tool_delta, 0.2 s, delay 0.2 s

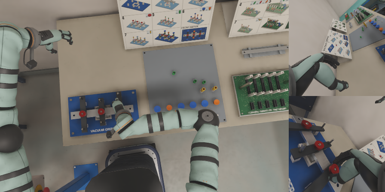R -117 981 108, 1 100 0, -38 0 93, 29, tips 11 18 105, 21 60 105, 5 60 105. L -301 746 311, 0 100 0, -79 0 -62, 50, tips 13 -8 105, 20 -71 106, 5 -71 106. Base. Camera 1042, 0 99 17, 100 0 0

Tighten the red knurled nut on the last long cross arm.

R498498501500501397502t500499500i500501500m500501500 L501499500500500500500t500500500i500499500m500499500 B500500500
